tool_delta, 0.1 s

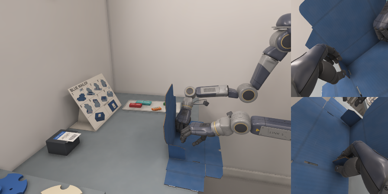R 212 572 937, -1 100 0, -48 -1 -88, 0, tips 11 36 125, 20 48 124, 4 48 123, -12 47 121, -23 47 108. L 192 485 721, -32 92 21, 83 38 -41, 30, tips 16 -29 124, 21 -75 125, 4 -73 125, -12 -76 122, -28 -77 110. Base. Camera 1388, -1 35 94, 100 3 0

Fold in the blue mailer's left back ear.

R505499516501503499500t509539480i499483491m500497498r500499499l496501500 L488517501505507513521t500515500i500495500m500492500r500495500l500495500 B500500500
